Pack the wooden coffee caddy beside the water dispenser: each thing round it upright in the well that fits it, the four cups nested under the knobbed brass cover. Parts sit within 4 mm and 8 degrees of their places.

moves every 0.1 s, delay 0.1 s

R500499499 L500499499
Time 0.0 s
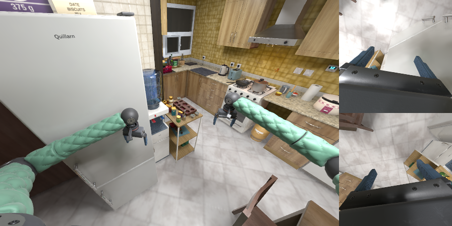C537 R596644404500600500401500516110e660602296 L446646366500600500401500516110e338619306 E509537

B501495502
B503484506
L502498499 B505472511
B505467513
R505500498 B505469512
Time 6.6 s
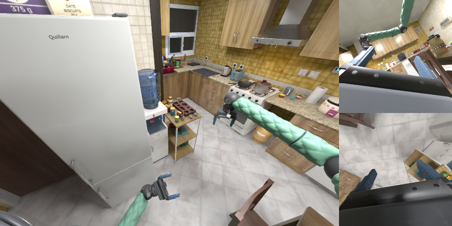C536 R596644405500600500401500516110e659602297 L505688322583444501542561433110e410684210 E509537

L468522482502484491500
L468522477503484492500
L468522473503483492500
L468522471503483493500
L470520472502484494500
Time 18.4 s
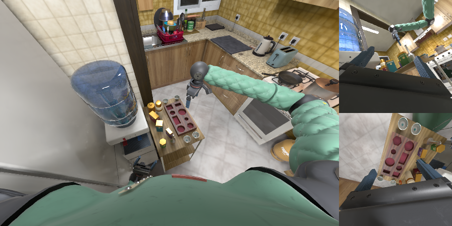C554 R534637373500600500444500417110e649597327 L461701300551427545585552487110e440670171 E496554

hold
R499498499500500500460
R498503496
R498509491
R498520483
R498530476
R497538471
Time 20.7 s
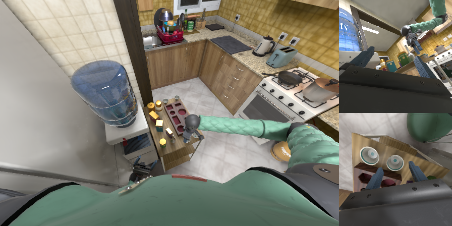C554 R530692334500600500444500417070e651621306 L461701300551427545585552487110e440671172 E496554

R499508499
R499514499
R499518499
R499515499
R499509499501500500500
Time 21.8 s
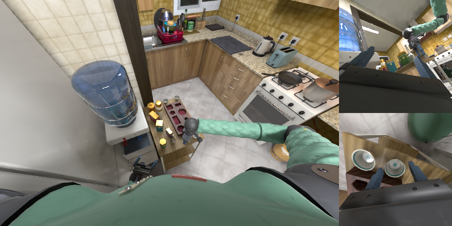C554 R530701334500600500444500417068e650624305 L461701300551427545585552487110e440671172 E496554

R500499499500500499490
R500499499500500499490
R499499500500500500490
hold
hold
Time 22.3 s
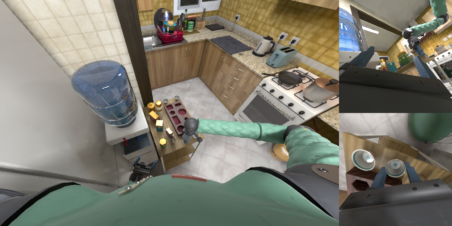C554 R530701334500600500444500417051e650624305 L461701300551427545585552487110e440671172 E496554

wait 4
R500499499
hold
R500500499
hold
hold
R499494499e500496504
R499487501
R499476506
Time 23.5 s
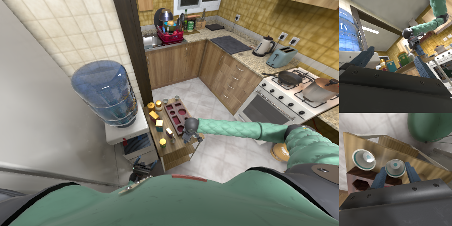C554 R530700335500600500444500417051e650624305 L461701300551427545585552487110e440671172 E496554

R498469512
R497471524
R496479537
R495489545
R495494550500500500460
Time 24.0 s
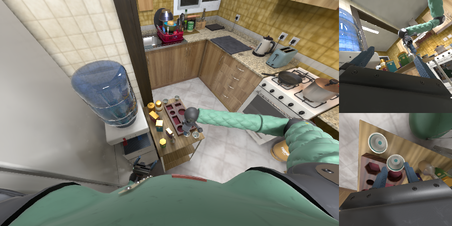C554 R529688347500600500444500417041e649619311 L461701300551427545585552487110e440671172 E496554

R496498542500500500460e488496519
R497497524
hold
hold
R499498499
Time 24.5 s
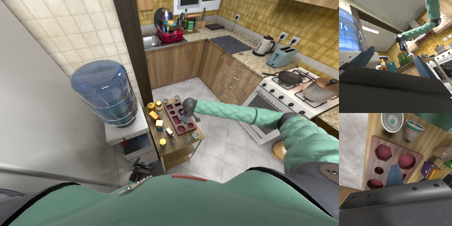C554 R528687361500600500444500417000e645617317 L462701300551427545585552487110e440670171 E496554

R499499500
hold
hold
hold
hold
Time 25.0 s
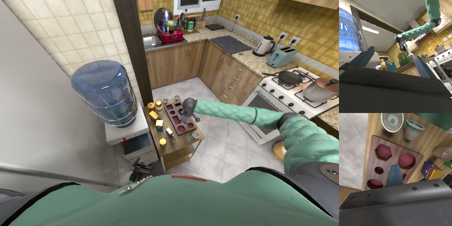C554 R528687361500600500444500417000e645617318 L461701300551427545585552487110e440671172 E496554

R504499494500498500540
R510500489500496500540
R519502481500493500540
R526504475500490500538
R531505470500488500500
R531506470500488499500
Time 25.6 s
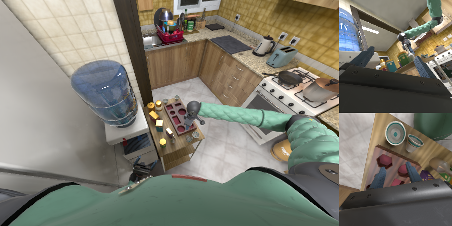C554 R534688356500600500450500413055e652614312 L462701300551427545585552487110e440670171 E496554

R527507473500490499500
R519507480500493500500
R510506488500496500500
R504504494500498500500
R500501498
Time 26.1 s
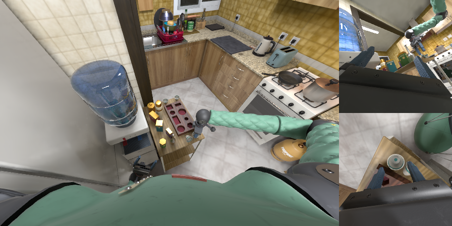C554 R547692343500600500466500406064e662609302 L461701300551427545585552487110e439671172 E496554

hold
hold
hold
hold
R499500500500496500500
R499501500500492500500
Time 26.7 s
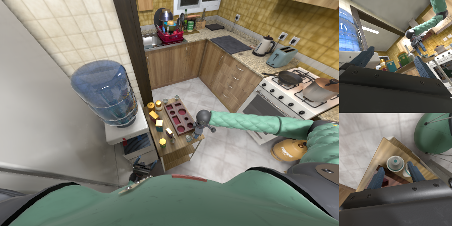C554 R548693343500600500467500406064e662608302 L461701300551427545585552487110e440671172 E496554

R499503499500487500500
R499505499500484499500
R499509499500486499500
R499512499500490500500
R499512499500495500500
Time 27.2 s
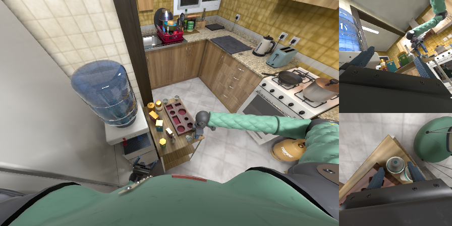C554 R548696343500600500489500401064e661608303 L461701300551427545585552487110e440671172 E496554

R499509499
hold
R500500499
R500499499501500500460
R500499499501500500460e501497502
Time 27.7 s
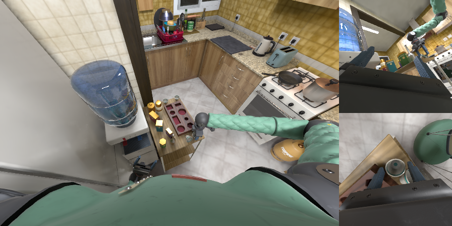C554 R547700343500600500492500400064e661610303 L461701300551427545585552487110e440671172 E496554

R499499499500500500460
R499498499500500500460
R499498499500500500490
R499498499500500500490
R499498499500500500490
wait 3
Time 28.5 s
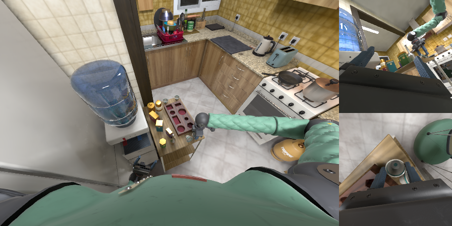C554 R548700343500600500492500400052e661609303 L461701300551427545585552487110e440670172 E496554

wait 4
R500498499
hold
hold
hold
R499493499
R499486499
R499474501
R497465504
R493466513
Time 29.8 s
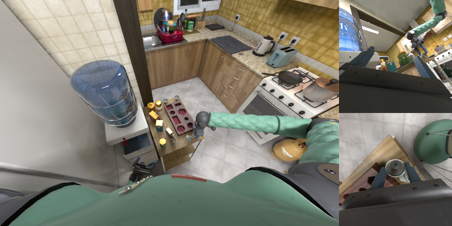C554 R548694343500600500492500400052e662607304 L461701300551427545585552487110e440670172 E496554

R489474523
R484485536
R481495543
R479499548e474506530
R479500549
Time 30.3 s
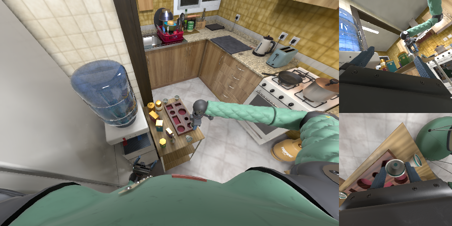C554 R542684357500600500492500400052e656606313 L461701300551427545585552487110e440671172 E496554

R479499549
R479499547
R479499547
R479500546
R482502539
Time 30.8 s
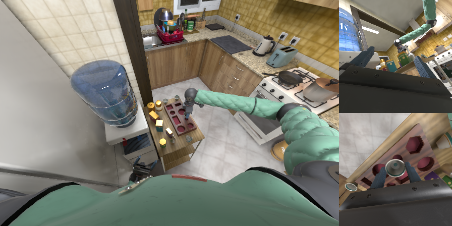C554 R533685380500600500492500400052e642610327 L461701300551427545585552487110e440670171 E496554

R486503530
R492503518
R496502508
R498501501
hold
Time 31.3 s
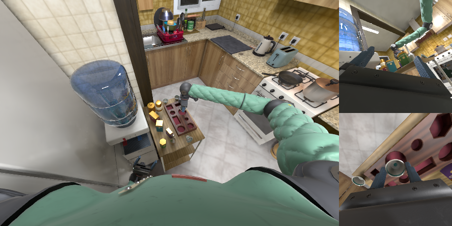C554 R526687396500600500492500400052e633612333 L462701299551427545585552487110e440670171 E496554

hold
hold
R500500499e499498502
R500502499
R500505499
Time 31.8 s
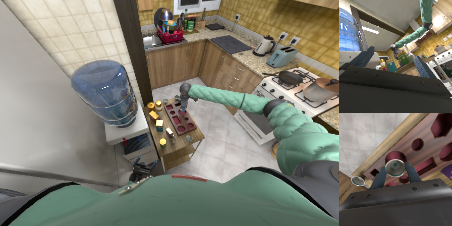C554 R526688397500600500492500400052e633612334 L462701299551427545585552487110e440670171 E496554

R500508498
R500510498
R499511498
R499512499
R499512499
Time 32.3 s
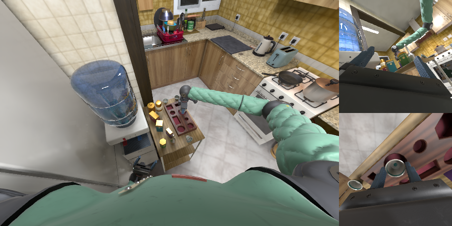C554 R526693396500600500492500400052e632613333 L462701299551427545585552487110e440670171 E496554

R500510499
R500506499500500500510
R499501499500500500509
hold
hold
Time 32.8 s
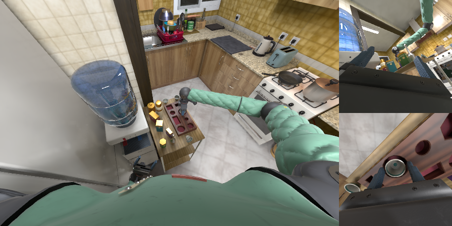C554 R526697397500600500492500400062e631615333 L462701300551427545585552487110e440670171 E496554

R499500499
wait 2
R499497498
R499492496500501501500
R500486489501503504500
R501482482501506507509
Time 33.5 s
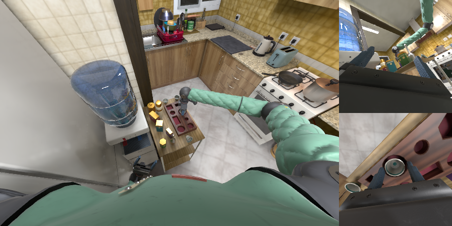C554 R526695395499600500491500400061e631615332 L462701299551427545585552487110e440670171 E496554

R502483474502509510500
R502486471502511513500
R502491468503512514500
R502493472503513514500e529500468
R501495472504513514500
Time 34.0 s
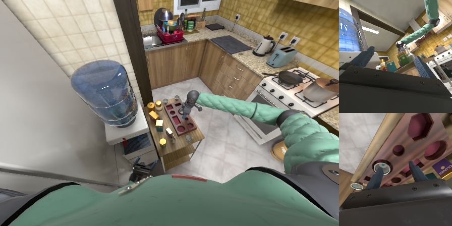C554 R527689382479598506473501404070e645615320 L461701300551427545585552487110e440670171 E496554

R501496473505513514500
R501496473506512514500
R503495474506512513500
R503495473507512513500
R502495474507513513500
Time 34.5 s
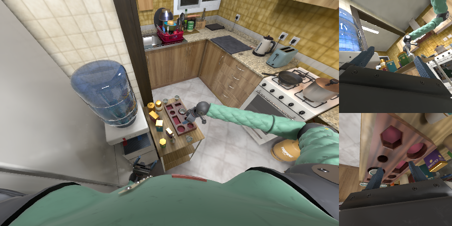C554 R528687369460589522452500412070e658615301 L461701300551427545585552487110e440670172 E496554

R502496474508513512500
R503497474508512512500
R504498473509512512500
R505499473510513511500e512505457
R504499474510512510500e509504461
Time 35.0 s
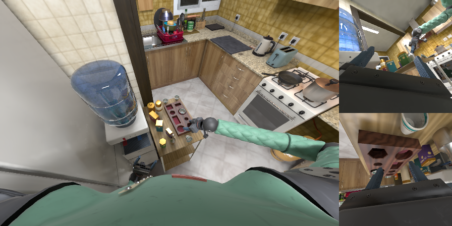C554 R530686356450574545433500425070e667617280 L461701300551427545585552487110e439671172 E496554

R504498474511512510500e507506461
R505499474511512509500e505508460
R505499473512513509500e503509459
R507502473512513508500e500509461
R507507470512513508500e497512460
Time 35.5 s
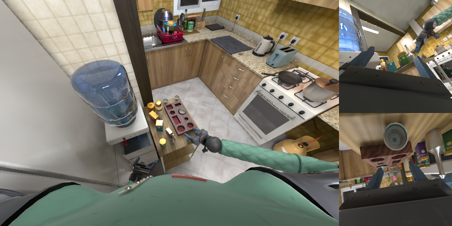C554 R533686343452555568418500442070e670621260 L461701300551427545585552487110e439671172 E496554

R506512471512512507500e493516457
R505515476511510506500e489519457
R503517485508507504500
R501518492505504502500
R500513497503502501500
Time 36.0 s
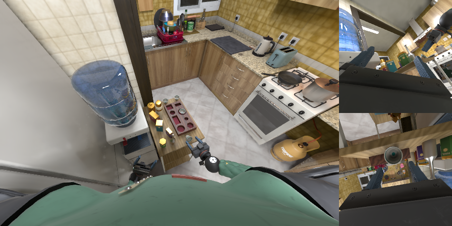C554 R536694332460537584410500457070e666629240 L461701301551427545585552487110e439671173 E496554

R500508499
hold
hold
hold
R498502502
R497505505
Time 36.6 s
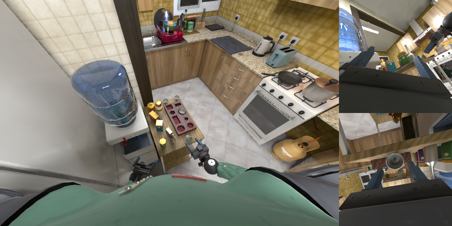C554 R537698331461535585409500458070e664632236 L461701301551427545585552487110e439671173 E496554

R495508509499501499500
R494508511
R494506510
R496503506
R498501502
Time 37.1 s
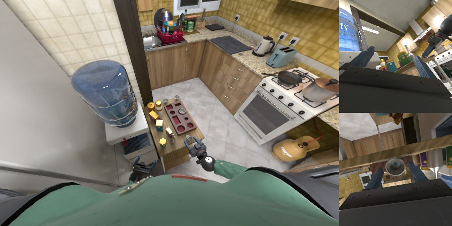C554 R534702336461536585409500459070e660636238 L461701301551427545585552487110e440671173 E496554

hold
R499498499500500500460
R499498499500500500460
R499499500500500500460
R499499500500500500460
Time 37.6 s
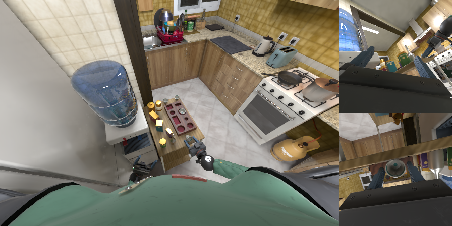C554 R534702337461536585409500459053e660637239 L461701301551427545585552487110e440671173 E496554

R499499500500500500490
R499499499500500500490
R499499499500500500490
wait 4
R499495499
R499489499499500499500
R500479501496500497500e511486517
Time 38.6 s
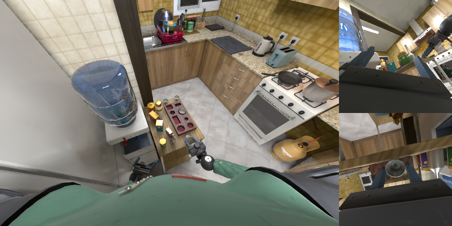C554 R534701337461536585409500459052e660637238 L461701301551427545585552487110e440671173 E496554

R500472503492500496500
R498468508487500494500
R497470514484500493500
R496474521482499492500
R495480526482499491500
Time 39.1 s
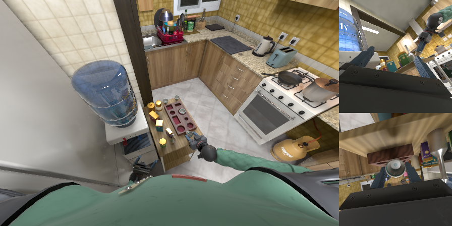C554 R534688341466556576409500459052e665630253 L461701301551427545585552487110e439671173 E496554

R494487532481500491500
R493492536481500491500e485500557
R493493538481500491500e482500557
R493493539481500491500e478501555
R493495538482500492500e475501551
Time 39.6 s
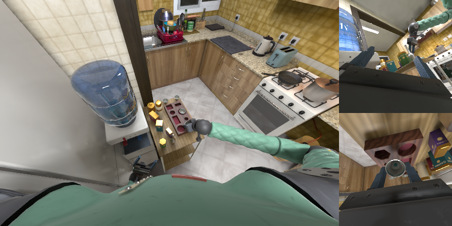C554 R531683359477583552409501458052e660628280 L461701300551427545585552487110e440671172 E496554

R493496539482500492500
R492498542482500492500
R492500544482500491500
R492501544482500491500
R492501545482500491500
